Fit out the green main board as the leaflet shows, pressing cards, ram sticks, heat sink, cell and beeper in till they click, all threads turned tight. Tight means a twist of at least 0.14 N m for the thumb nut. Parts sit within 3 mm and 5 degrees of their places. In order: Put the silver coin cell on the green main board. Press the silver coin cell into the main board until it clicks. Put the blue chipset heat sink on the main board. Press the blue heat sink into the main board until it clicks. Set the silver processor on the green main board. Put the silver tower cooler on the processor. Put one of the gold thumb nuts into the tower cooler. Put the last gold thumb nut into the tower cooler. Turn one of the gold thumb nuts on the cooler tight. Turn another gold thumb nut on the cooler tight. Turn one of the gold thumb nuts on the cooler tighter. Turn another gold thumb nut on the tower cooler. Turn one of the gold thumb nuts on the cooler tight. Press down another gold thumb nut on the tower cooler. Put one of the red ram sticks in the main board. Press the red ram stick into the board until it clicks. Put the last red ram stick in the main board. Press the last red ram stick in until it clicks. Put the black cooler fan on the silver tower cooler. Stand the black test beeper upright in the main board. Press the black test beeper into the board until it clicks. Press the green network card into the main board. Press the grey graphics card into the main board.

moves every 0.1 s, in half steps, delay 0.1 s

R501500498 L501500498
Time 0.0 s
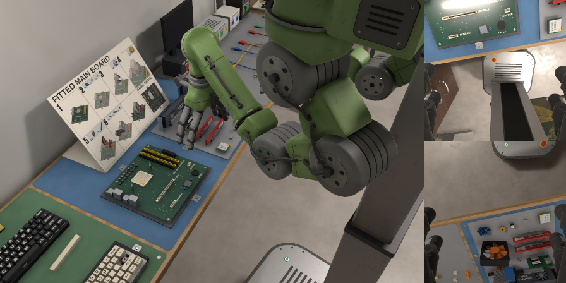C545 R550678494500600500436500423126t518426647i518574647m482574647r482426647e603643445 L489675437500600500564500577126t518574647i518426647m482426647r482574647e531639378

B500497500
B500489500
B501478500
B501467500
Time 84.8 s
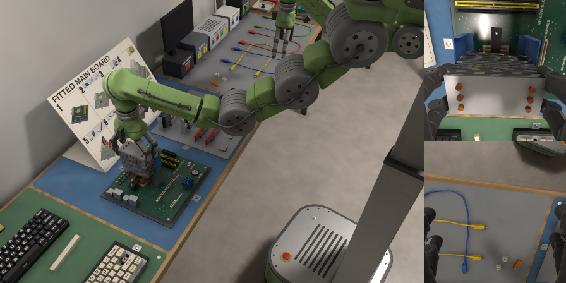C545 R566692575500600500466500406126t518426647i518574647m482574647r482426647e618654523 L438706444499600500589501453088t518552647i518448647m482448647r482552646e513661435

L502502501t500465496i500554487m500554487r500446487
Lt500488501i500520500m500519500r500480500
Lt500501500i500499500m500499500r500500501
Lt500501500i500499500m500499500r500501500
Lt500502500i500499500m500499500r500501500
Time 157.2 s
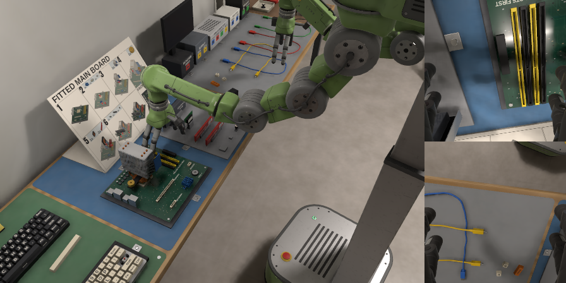C545 R566698575500600500466500406126t518426647i518574647m482574647r482426647e618661523 L451725477500600500436500424126t519574647i518426647m482426646r482574647e522669448

L518502471
L545500471
L552500474t502503499
L534500503
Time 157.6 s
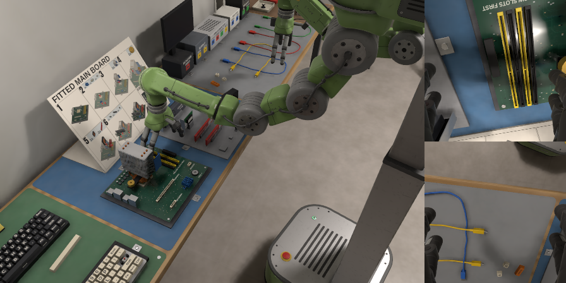C545 R566699575500600500466500406126t518426647i518574647m482574647r482426647e618661523 L456725473500600500434499425126t516570648i518426647m482426646r482574647e528674445

L496494540t503506497
L460498532t502501499
L445506500t501500500
L477504478t500499501
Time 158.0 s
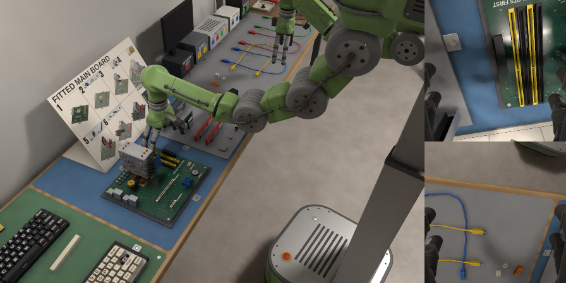C545 R566699575500600500466500406126t518426647i518574647m482574647r482426647e617661523 L449726476500600500436500424126t519575646i518426647m482426646r482574647e522669448

L523498471
L548496470
L553498472t502500500
L537496506
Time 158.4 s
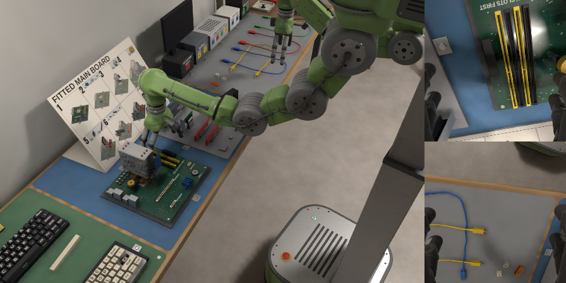C545 R566699575500600500466500406126t518426647i518574647m482574647r482426647e618661523 L456725473500600500433500426126t514570648i518426647m482426646r482574647e527673445

L510498534498490499500t508505499
L464496529t504502499
L446506497t501501499
L475504479
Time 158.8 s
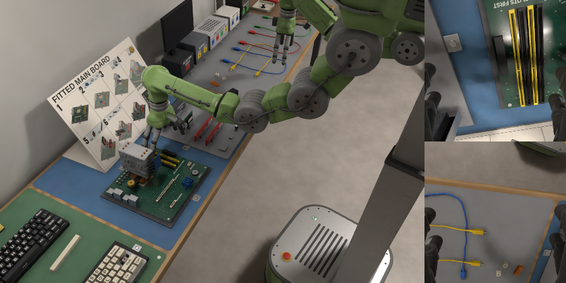C545 R566698575500600500467500406126t518426647i518574647m482574647r482426647e618661523 L450725476500600500435500424126t519574647i518426647m482426646r482574647e522669448

L518500471
L548498470t500501500
L553498472t502502500
L533498505t507505499
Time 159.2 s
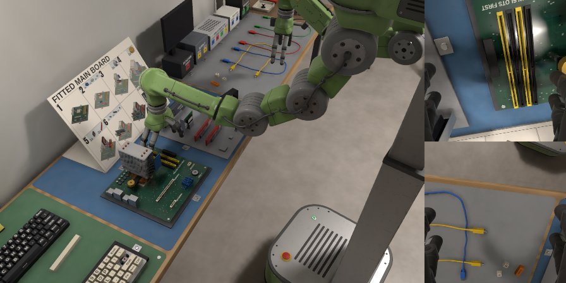C545 R566699575500600500466500406126t518426647i518574647m482574647r482426647e618661523 L457726472499600500434500424126t516571648i518426647m482426646r482574647e528674445

L502494543t503507498
L491496542t502502499
hold
L500500504t500499500
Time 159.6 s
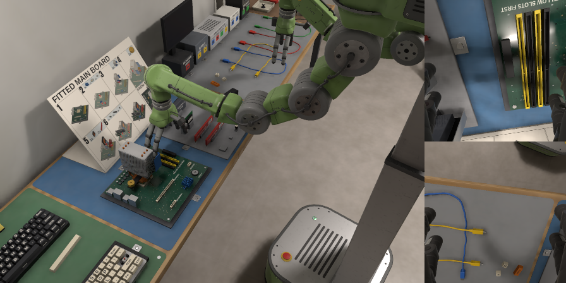C545 R566699575500600500467500406126t518426647i518574647m482574647r482426647e617661523 L456725479500600500436500424126t519575646i518426647m482426646r482574647e526672448

hold
hold
hold
L471500486
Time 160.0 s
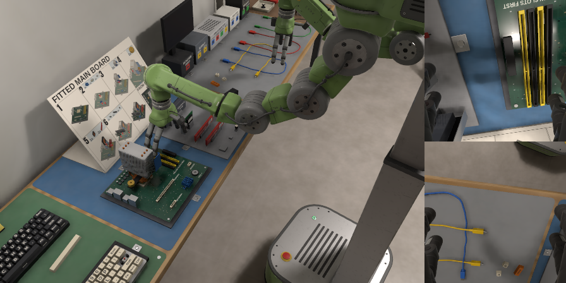C545 R566698575500600500466500406126t518426647i518574647m482574647r482426647e618661523 L456725479500600500436500423126t519574646i518426647m482426646r482574647e527672448

L449504478
L474502475
L520500472
L547498471
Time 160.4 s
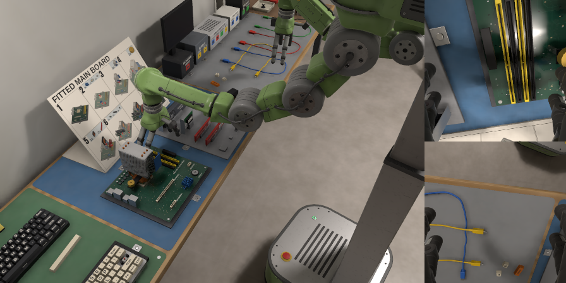C545 R566699575501600500466500406126t518426647i518574647m482574647r482426647e618661523 L451725475499600501435500424126t516573647i518426647m482426646r482574647e524671447

L552500474t502501500
L537498506
L506498534t507505499
L464496529t503502499
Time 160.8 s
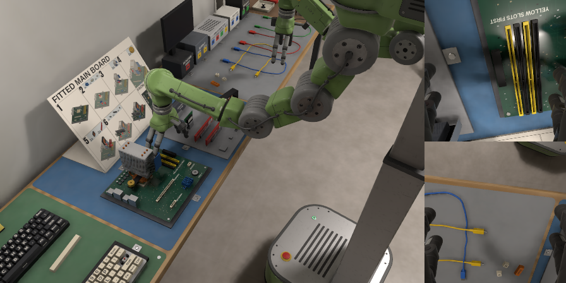C545 R567698574500600500466500406126t518426647i518574647m482574647r482426647e618661522 L456725477499600500435500424126t518574647i518426647m482426646r482574647e527673447

L445504498
L475504479
L520500472
L550498470
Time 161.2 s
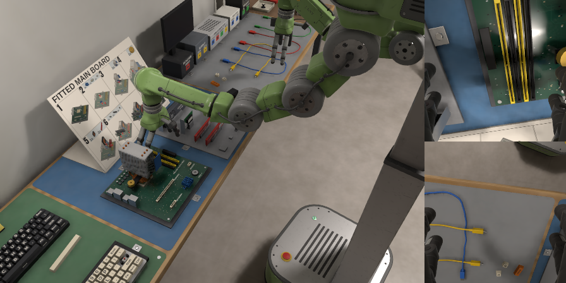C545 R565699575501600500466500406126t518426647i518574647m482574647r482426647e618661523 L451725474499600501434500425126t514573647i518426647m482426646r482574647e524671447

L555498473t502500500
L538498505t507501500
L506498534t508505499
L461494530
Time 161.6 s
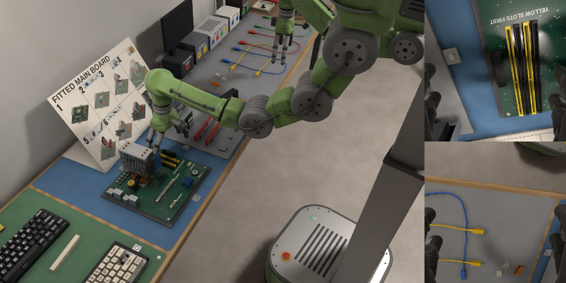C545 R567698574500600500466500406126t518426647i518574647m482574647r482426647e618661522 L456725476499600501435500424126t518574647i518426647m482426646r482574647e527673447

L445504498t500501500
L476506480t499500500
L520502472
L548496470
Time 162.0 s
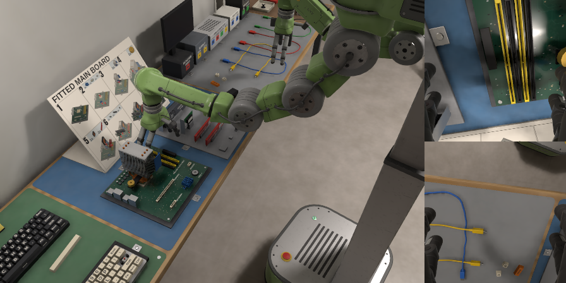C545 R565699575501600500466500406126t518426647i518574647m482574647r482426647e617661523 L451726475499600500435500424126t515573647i518426647m482426646r482574647e524671447

L553498472t502500500
L536498504t506504499
L501496540t504507498
L467498542t502502499
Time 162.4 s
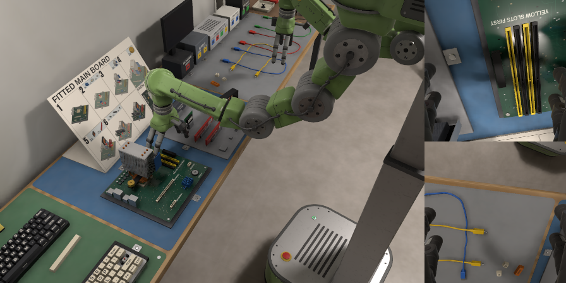C545 R567698574500600500466500406126t518426647i518574647m482574647r482426647e618661523 L456725478499600500435500424126t518575647i518426647m482426646r482574647e527673447

L456506519
L470506499
L493502488
L511498477
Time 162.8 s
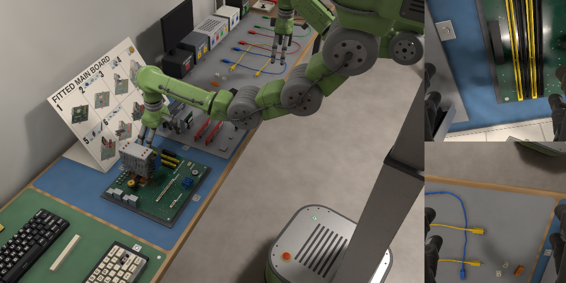C545 R565699575501600500466500406126t518426647i518574647m482574647r482426647e617661523 L450726478500600500436500424126t519574646i518426647m482426646r482574647e522669449

L517496473
L517498475
L520502476
L522504477t502503499
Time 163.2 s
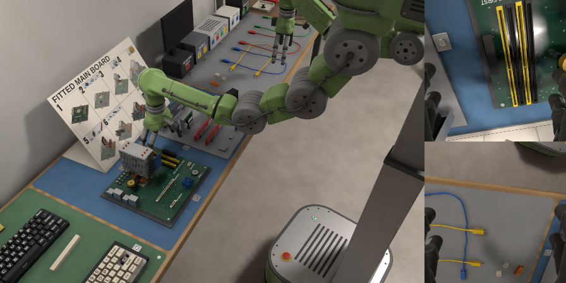C545 R566699575500600500466500406126t518426647i518574647m482574647r482426647e618661523 L452726474499600501433500426126t513571647i518426647m482426646r482574647e525672446

L526506477t506504499
L528506478t508504499
L527506480t511505499
L526508482t512505499
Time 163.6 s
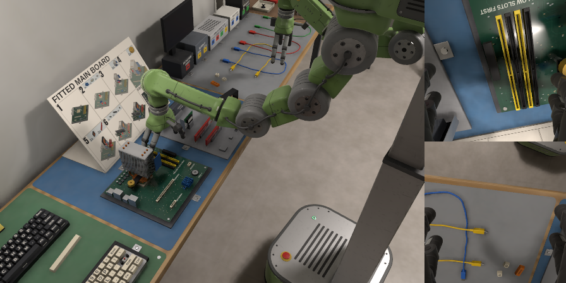C545 R566699575500600500466500406126t518426647i518574647m482574647r482426647e618661522 L455726474498600501431500427126t511569648i518426647m482426646r482574647e528674445

L522510482t512508497
L506500492t506508496
Lt499501500
Lt496498501
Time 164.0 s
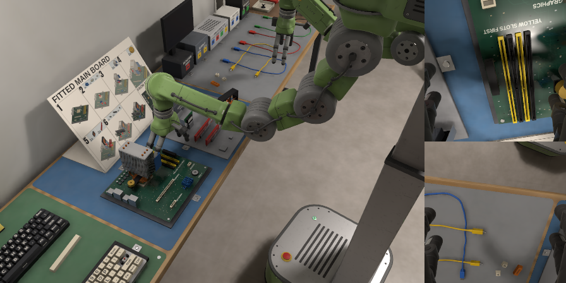C545 R566698574500600500467500406126t518426647i518574647m482574647r482426647e617661523 L457727470499600500435500424126t522577645i518426647m482426646r482574647e530675444

Lt496497502
hold
hold
L503498499
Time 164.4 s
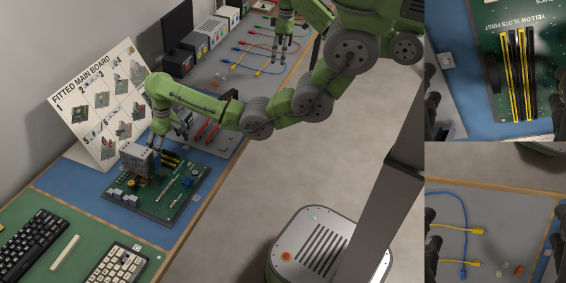C545 R566699575500600500466500406126t518426647i518574647m482574647r482426647e618661523 L457727471500600500436500423126t519574647i518426647m482426646r482574647e529675444

L502498501
hold
hold
hold
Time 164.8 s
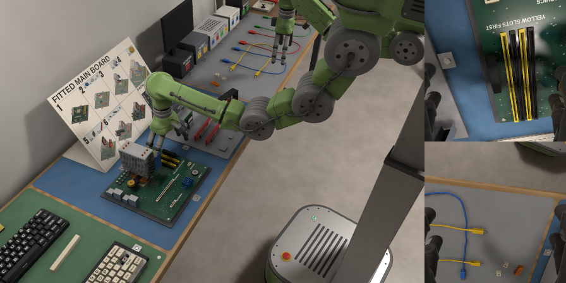C545 R566698575500600500466500406126t518426647i518574647m482574647r482426647e617661523 L457727472500600500436500423126t519574647i518426647m482426646r482574647e529675444

hold
L507492512
L509488527
L500488533
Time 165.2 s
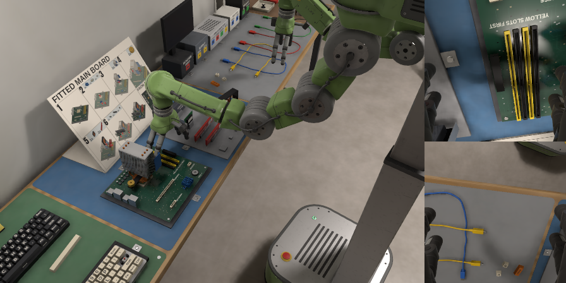C545 R566698575500600500466500406126t518426647i518574647m482574647r482426647e618661523 L458726475500600500436500423126t519574647i518426647m482426646r482574647e529674446

L486492529
L476496522
L473498514
L472500502
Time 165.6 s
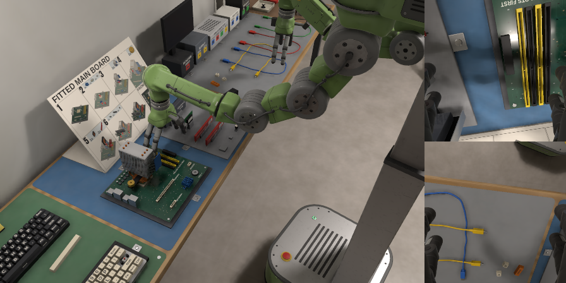C545 R566699575500600500466500406126t518426647i518574647m482574647r482426647e618661523 L453725480500600500436500424126t519574647i518426647m482426646r482574647e524670449

L476502495
L489502490
L500500487
L508500479
